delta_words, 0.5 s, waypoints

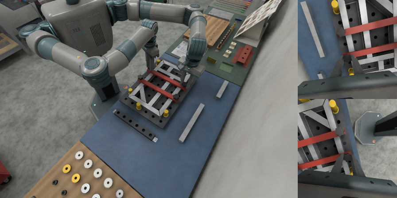R -7 650 652, 0 100 0, -51 0 86, 30. L 196 651 506, 0 100 0, -76 0 65, 30. Base. Camera 755, -2 85 53, 100 2 0

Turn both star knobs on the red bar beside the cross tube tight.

R right 0 cw 44 close 12 L right 0 cw 44 close 12 B500500500
